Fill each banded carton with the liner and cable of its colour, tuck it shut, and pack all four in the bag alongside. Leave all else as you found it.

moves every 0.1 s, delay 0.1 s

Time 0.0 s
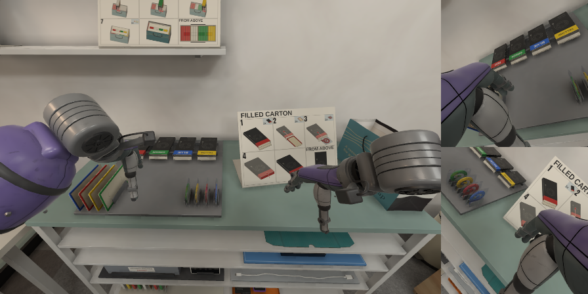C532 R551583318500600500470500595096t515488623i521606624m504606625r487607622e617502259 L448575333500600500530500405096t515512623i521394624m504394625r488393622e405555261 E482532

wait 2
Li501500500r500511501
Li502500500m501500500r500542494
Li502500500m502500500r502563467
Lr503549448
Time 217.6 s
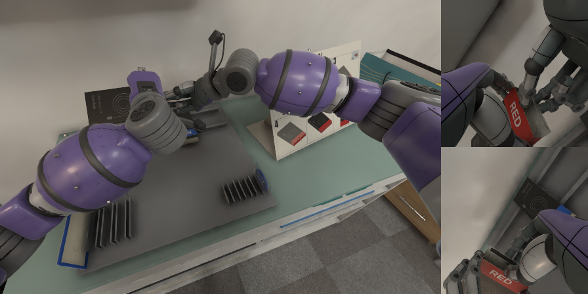C550 R464567349402514488503578562007t515536624i523558626m506558625r490540566e579547309 L455566346456573552515563424080t515502624i524406626m506406626r490457556e419569263 E481549

Rt500504500i500494500m500496500
Rt500499500i500496500m500496500
Ri500500499m500495500
Rt500502499i500498499m500501500
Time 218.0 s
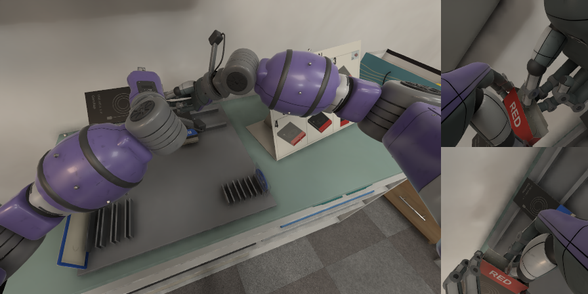C550 R464567349402514488503578562001t515537625i524553626m506554625r490540566e579547309 L455566346456573552515563424081t515502624i524406626m506406626r490457556e419569263 E481549

Rt500504499r500500499
R500498499
R500497498r500500498
R500496497t500501500i499497499m500499500
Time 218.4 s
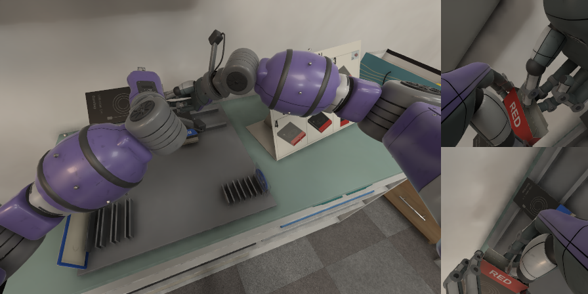C550 R465566349402514488504578562001t515539624i524554626m506555625r490540565e579547309 L455565346456573552515563424081t515502624i524406626m506406626r490457556e419569263 E481549

R500496497
R500496497
hold
R499498498m500499499 L500501500
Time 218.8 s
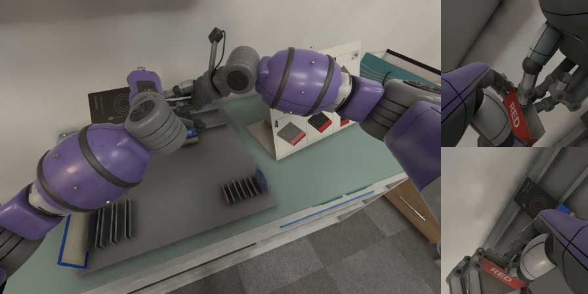C550 R465565348402514488504578562003t515537625i524555626m507555626r490540564e580547309 L455565346456573552515564424081t514502624i524406626m506406626r490457556e419569263 E481549

R499498499
hold
R500499500
R500500500
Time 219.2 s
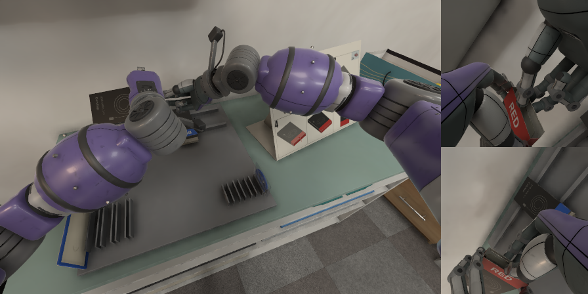C550 R464565348402514488504578562003t515537625i524555626m507556625r490540564e580547309 L455565346456573552516564424081t514502624i524406626m506406626r490457556e419569263 E481549

hold
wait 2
Rm500499500
R501499499t500501500i500499500
R501499499500501499500t500499500i500501500m500501500
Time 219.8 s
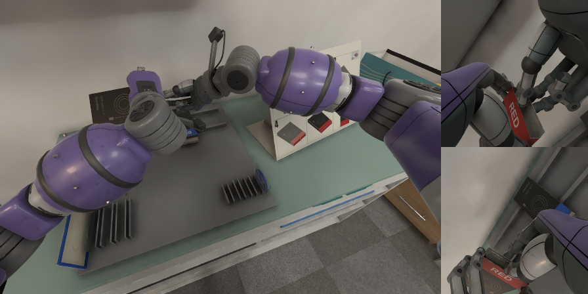C550 R465565348402514488504578562003t515537625i524555626m507556626r490540564e580547309 L455565346456573552516564424081t514502624i524406626m506406626r490457556e419569263 E481549

R502499500500502499500t500499500i500501500
R504499500500503498500t500498500i500501500m500502500
R507498500500504496500t500498500i500501500
R509499500501504495500t500496499i499504499m500504499
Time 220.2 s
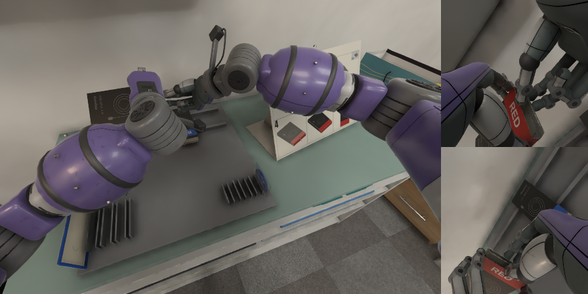C550 R466565348402516491508578562008t515535625i525558627m507558626r490540564e580546309 L455566346456573552516563424080t514502624i524406626m506406626r490457556e419569263 E481549

R509501502501504495500t500497500i499505499r500500501
R506502503501503496500t500499500i499503499m500502500r500500502
R504502503501503497500
hold
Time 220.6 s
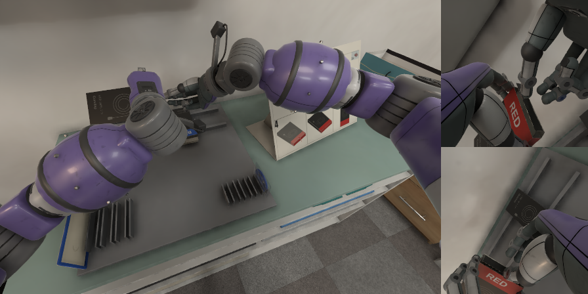C550 R469565349403523497516576563014t515532625i524562626m507561625r490540565e581545309 L455566346456573552515563424081t514502624i524406626m506406626r490457556e419569263 E481549

R501501500500500499500r500500501
hold
Ri500499500
hold
R498500500499499501500
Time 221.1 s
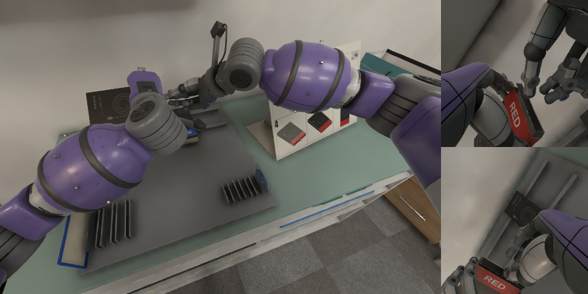C550 R469565349403524497517576563013t515533625i523561625m507561626r490540566e581545309 L455566346456573552515563424080t514502624i524406626m506406626r490457556e419569263 E481549

R496500499499498502500
R494500499499497504500
R493501499499496505500
R493502500499497504500
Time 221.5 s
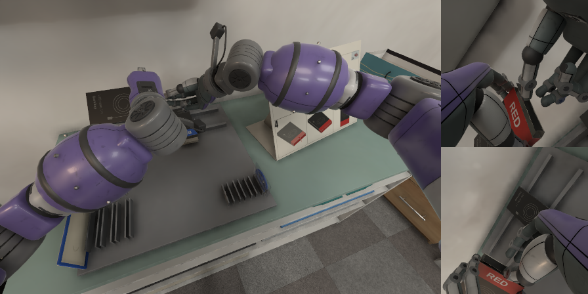C550 R468565348402520494512577562013t515533625i523560625m507561626r490540566e581545309 L455566346456573552515563424081t514502624i524406626m506406626r490457556e419569263 E481549

R495503501
R496503501 Lt502471500i498517500
R496504502
R497503502
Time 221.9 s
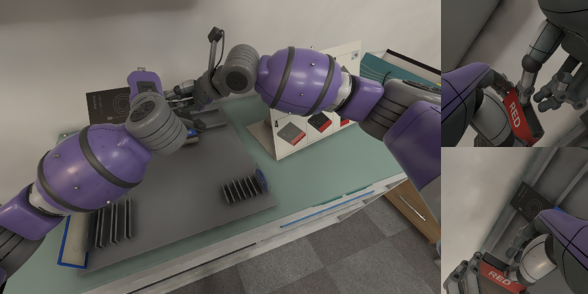C550 R465566349402518492509578562013t515533625i523560625m507561626r490540566e579547309 L455566346456573552515563424080t514502624i523407626m506406626r490457556e419569263 E481549

R498502501
hold
hold
hold
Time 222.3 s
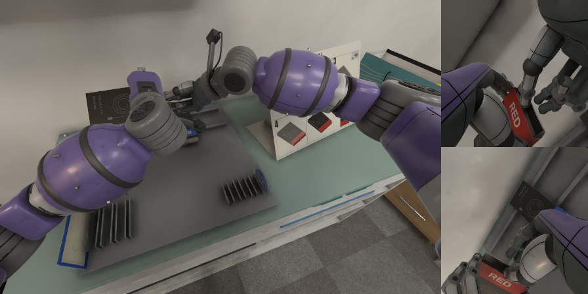C550 R465567349402518492509578562013t515533625i523560625m507561626r490540566e578547309 L455566346456573552515563424081t515502624i523407626m506406626r490457556e419569263 E481549

Rt500501500i500495500m500494500
hold
Ri500494500m500494500
Ri500494500m499494500
Rt500502500i500497500m499499500
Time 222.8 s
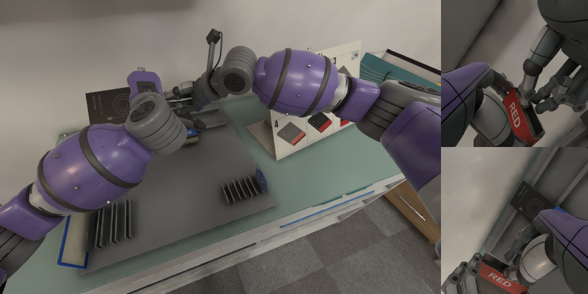C550 R465567349402518492509578562007t515533625i524555626m507555626r490540566e578547309 L455566346456573552515563424081t515502624i523407626m506406626r490457556e419569263 E481549

Rt500504499i500500499m500500499r500500499
R500500500500499500500t500505499i500500499m500499499r500500498
R499499499
R499497498
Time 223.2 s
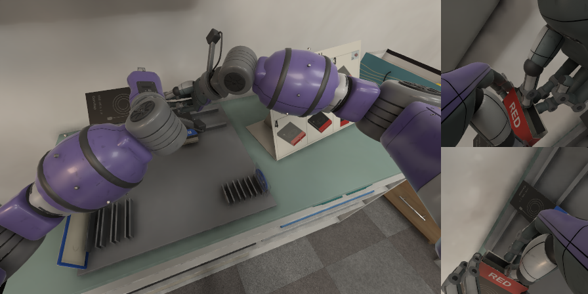C550 R465567349402518491509578562002t515536624i524553625m506553625r490540565e578547309 L455566346456573552515563424081t514502624i523407626m506406626r490457556e419569263 E481549

R499496497501500500500
R500496497
R500497498
R500497498
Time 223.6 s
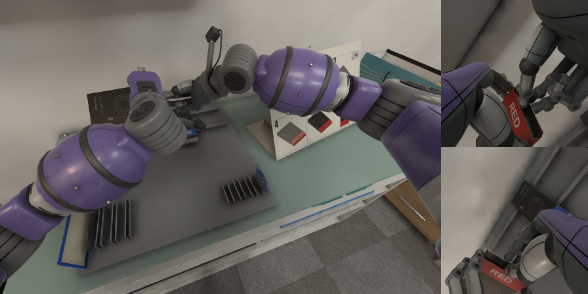C550 R464566348402518491509578563001t515537624i524553625m506553625r490540564e579547310 L455566346456573552515563424081t515502624i523407626m506406626r490457556e419569263 E481549

R499497498r500500499
R499498498
hold
hold
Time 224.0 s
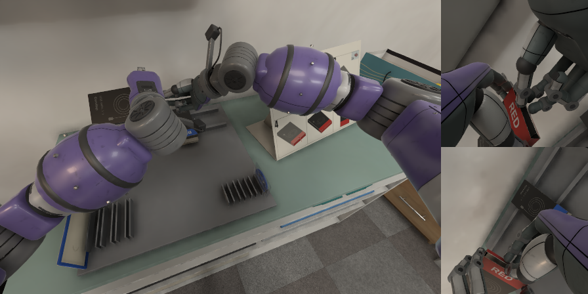C550 R464565347402518492509578563001t515537624i524553625m506554626r490540563e579547310 L455565346456573552515563424080t514502624i523407626m506406626r490457556e419569263 E481549

hold
R500500500t500501500
Lt501471500i500516501
hold
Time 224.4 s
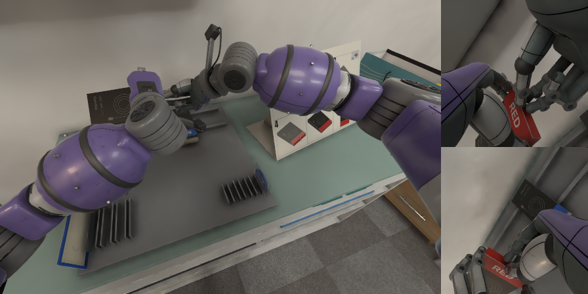C550 R464565347402518491508578563000t515538624i524552625m506552625r490540563e579547310 L455566346456573552515563424081t515502624i523407626m506406626r490457556e419569263 E481549

hold
hold
hold
R501499499
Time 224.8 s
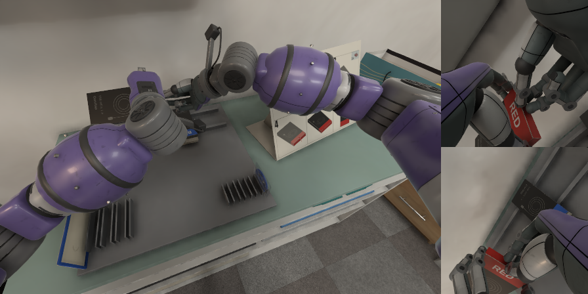C550 R464565347402518491509578563000t515539624i524552625m506552625r490540563e579547310 L455566346456573552515563424081t514502624i524407626m506406626r490457556e419569263 E481549

R501498498t500499500i500501500m500501500r500500501
R501496497500501499500t500497500i500504500m500505500r500500502
R500495497501502498500t500495500i500507500m500508500r500500502
R499495497t500495500i500507500m500507500r500500502
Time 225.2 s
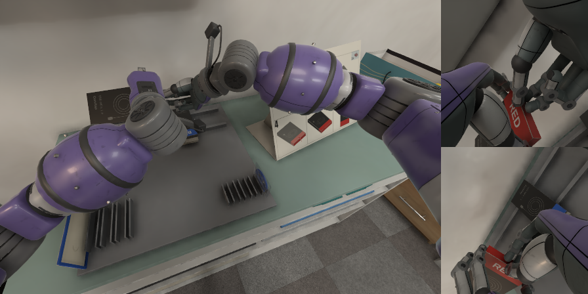C550 R465563346402519492510577563003t515537624i524555625m506555625r490540565e579546310 L455566346456573552515563424081t514502624i524407626m506406626r490457556e419569263 E481549

R498496496500501499500i500505501
R496498497
R495499498e495495503
R495500499e497497502
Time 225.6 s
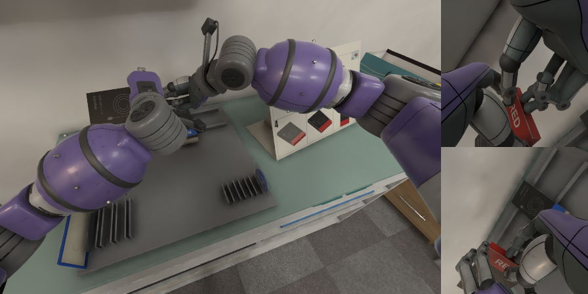C550 R464562345402520494512577563013t515533624i524561625m506560625r490540566e578545310 L455566346456573552516563424081t514502624i524407626m506406626r490457556e419569263 E481549

Rt500497501i500503500m500504501
R499501500t500494501i500508500m500507501
R502501500t500494500i500509500m500506500
R505502502500499501500i500508500m500505500
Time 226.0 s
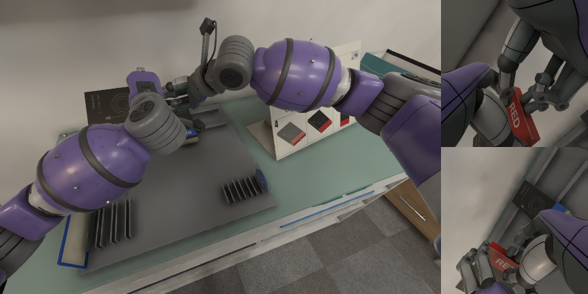C550 R463562345402520494512577563021t515529625i523565625m506564625r490540566e577545311 L455566346455573552516563424081t513502624i524407626m506406626r490457556e419569263 E481549

R507503504499498502500i500502500m500504500
R505506506498495505500i500498500m500501500
R503508507498493508500 Lt503471500
R501508506498493509500m500499500
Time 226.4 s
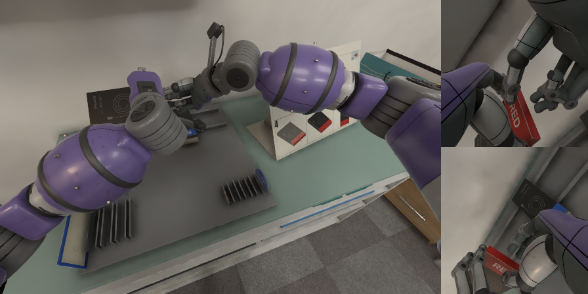C550 R465564347402515489505578562027t515526624i523569625m506568625r490540566e580546309 L455566346456573552515563424081t514502624i524407626m506406626r490457556e419569263 E481549

R501505505499495507500
R500503502
R500501501500500501500
hold
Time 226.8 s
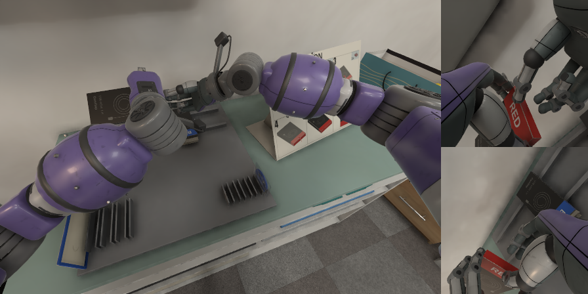C550 R465566348402507483495579561026t515526624i523568625m506568625r490540566e581549308 L455566346456573552515563424081t515502624i524407626m506406626r490457556e419569263 E481549

hold
hold
hold
hold
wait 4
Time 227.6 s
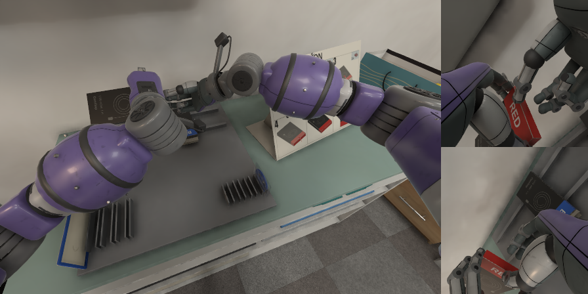C550 R465566348402507483495579561026t515526624i523568625m506568625r490540566e581549308 L455566346456573552515563424081t515502624i524407626m506406626r490457556e419569263 E481549

hold
hold
hold
hold
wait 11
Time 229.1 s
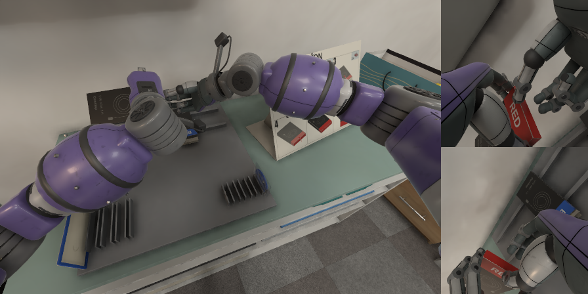C550 R465566348402507483495579561026t515526624i523568625m506568625r490540566e581549308 L455566346456573552515563424081t515502624i524407626m506406626r490457556e419569263 E481549

hold
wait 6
R497500499
R494501499
R489501498500499500500
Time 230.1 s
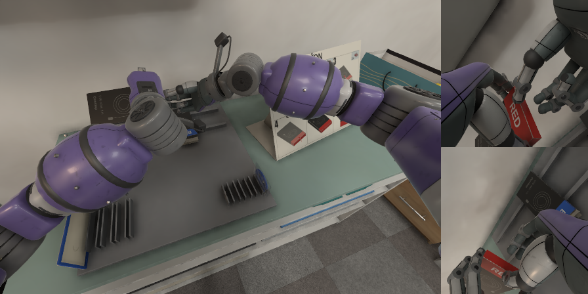C550 R465566348402507483495579561026t515526624i523568625m506568625r490540566e581549308 L455566346456573552515563424080t515502624i524407626m506406626r490457556e419569263 E481549

R486501498
R486501498
R490501498
R495500499 Lt500471500i499517501
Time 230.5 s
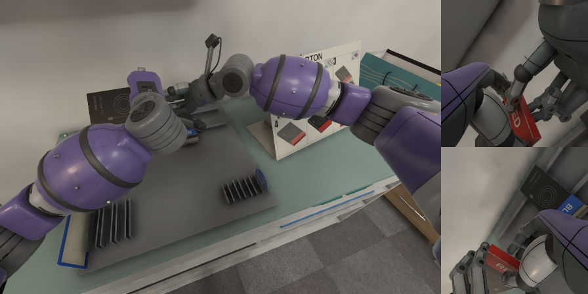C550 R460566347402507482494579561026t515526624i523568625m506568625r490540566e576550310 L455566346456573552515563424081t515502624i524407626m506406626r490457556e419569263 E481549

hold
R500500500
Rt500502500i500498500m500498500
Rt500504500i500495500m500495500
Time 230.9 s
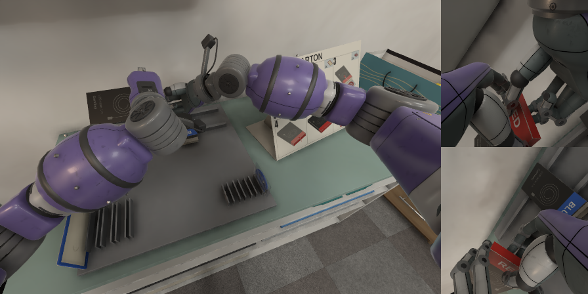C550 R458566347402507482494579561026t515526624i523568625m506568625r490540566e575550310 L455566346456573552515563424080t514502624i524407626m506406626r490457556e419569263 E481549

Rt500504500
Rt500504500i500495500m500495500
Rt500504500i500495500m500495500 Lt502470501
Ri500495500m500495500
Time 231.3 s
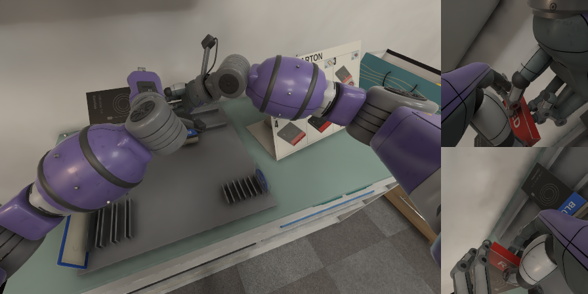C550 R458566347402507482494579561016t515531624i523562625m506562625r490540566e575550310 L455566346456573552515563424080t514502624i524407626m506406626r490457556e419569263 E481549

Rt500504500i500495500m500495500
Rt500503499i500498499m500499499
Rt501511497i499495498m500496498r500500498
Rt502518493i498492496m500492495r500500497 Lt503471500
Rt502520492i498490496m499490495r500500497
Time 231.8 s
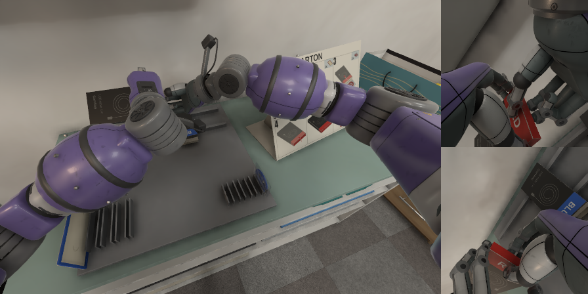C550 R458566347402507482494579561010t515534624i524559625m506559625r490540565e575550310 L455566346456573552515563424081t514502625i524407626m506406626r490457556e419569263 E481549

Ri498489496m499490495r500500497
Rt502519493r500500497
Rm500490496r500500497
Rr500500497
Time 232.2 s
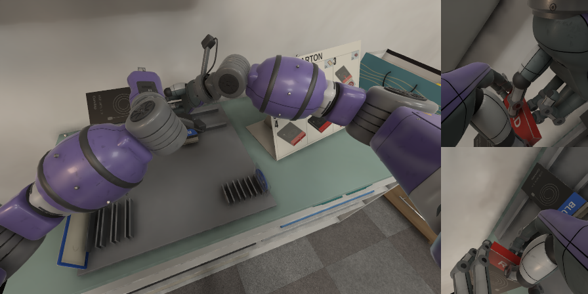C550 R458566347402507482494579561009t515535624i523558625m506558625r490540562e575550310 L455566346456573552515563424080t515502625i524407626m506406626r490457556e419569263 E481549

Lt501478501i499513501m499508499
Rr500501497 Lt500493501i500504501m500503500
Lt500501500i500499500m500499500
Lt500501500i500499500m500499500
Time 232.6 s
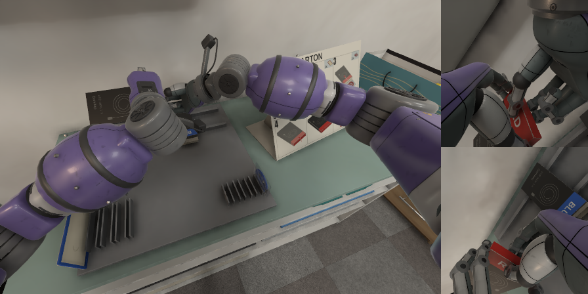C550 R458566347402507482495579561009t515534624i523558625m507558625r490541558e575550310 L455566346456573552515563424082t515503625i524406626m506406625r490457556e419569263 E481549

Rr500501499 Lt500501500i500499500m500498500
Lt500501500i500498500m500498500
Lt500502500i500497500m500497500
Lm500498500
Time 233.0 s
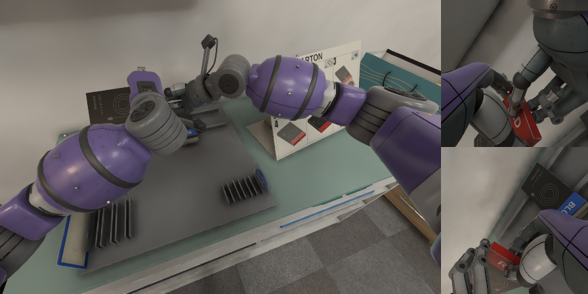C550 R458566347402507482495579561008t515534624i523558625m507558625r490542556e575550310 L455566346456573552515563424088t515506624i524403626m506403626r490457556e419569263 E481549

hold
Li500501500
Lt500501500i500499500m500497500r500501501
R502502502 L499500500t500504499i500495499m500492500r500502505
R506503504e503497500 L498500501499501501500t500502500i500497500m500496500r500503506
R512505506500501499500 L493500502497504501500t500501500i500498500m500498500r500502506
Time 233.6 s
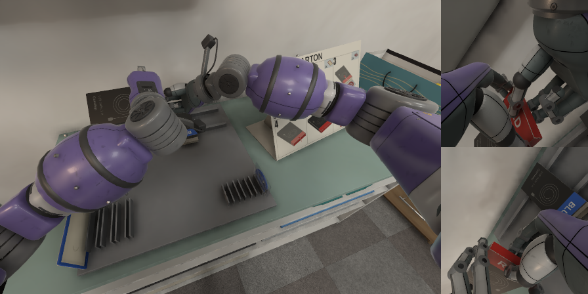C550 R459566347402507482495579561008t515534624i523558625m507558625r490542556e575550310 L455566346456573552515563424096t515509624i524399626m506398626r490458557e419569263 E481549

R519506506501501497500 L487499503495507502500i500499500r500501505
R528507504503501494500 L481498504493510502500r500500504
R536506502505502491500 L477497506492513503500
R544504500506504488500 L474497507490515503500
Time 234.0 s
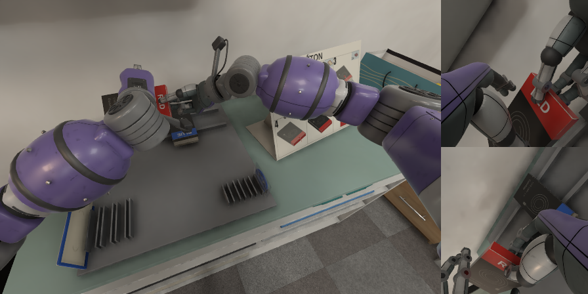C550 R467569349402512484499578562008t515534624i523558625m507558625r490542556e581548308 L450565347458575551506558419096t515510624i524397625m506396626r490460565e413566260 E481549

R548502497507504486500 L472497507489515503500
R551501495508504484500e534480482 L471497507489515503500e473476485
R552501494509504484500e533480480 L472497507490516504500e476474486
R552501493508505484500 L472498507489516504500
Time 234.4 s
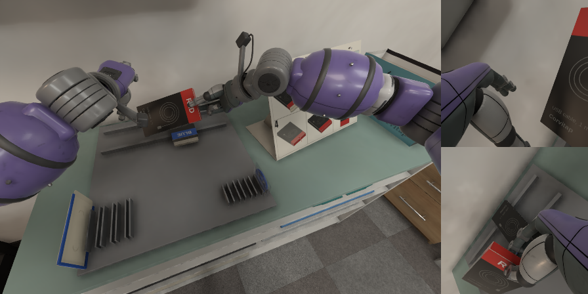C550 R487571349406532492518570569008t515534624i523558625m507558625r490542556e595542302 L439564350465581547485545412096t515510624i524397625m506396626r490460566e402558254 E481549

R551502493508504484500 L472498507489515503500
R552501494508504483500 L472499506489516503500
R550501494508504484500 L474502504490516503500
R548500494508502485500 L477507501491516502500
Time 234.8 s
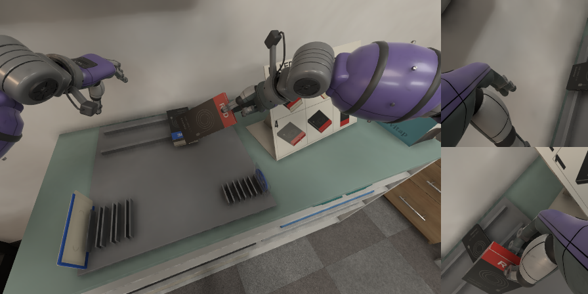C550 R509573346416554503538554575008t515534624i523558625m507558625r490542556e607536291 L427564353470586541462529412096t515510624i524397625m506396626r490460566e394548250 E481549

R546499494507500485500 L480513498491517502500
R542496494505496486500 L483520494492517501500
R536494494503492487500 L486524491493517501500
R531491494501488489500 L487527489493518501500
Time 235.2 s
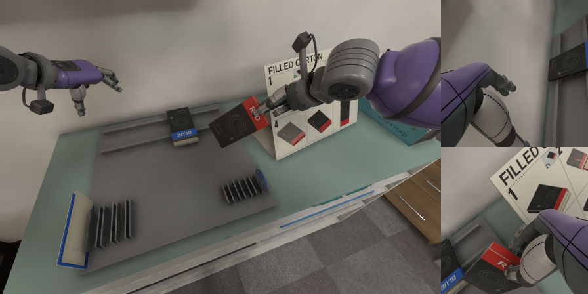C550 R529573344429570510547537580008t515534624i523558625m507558625r490542556e616531280 L419569352477590536441517421096t515510624i524397625m506396626r490460566e392544248 E481549

R528489495500486490500 L488528489492518501500
R528487495500484490500 L488529489492518500500
R527487495500484490500 L488528489493518501500
R527487494499484490500 L487528488493518501500
